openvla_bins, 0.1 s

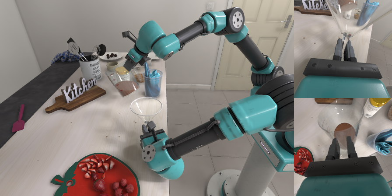R -80 -148 824, -52 52 68, 47 -49 73, 22. L -2 127 736, -38 -48 79, 92 -22 31, 9. Camera 572, -2 -84 -54

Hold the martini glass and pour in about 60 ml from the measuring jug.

128 128 128 128 128 128 45 128 128 128 128 128 128 18
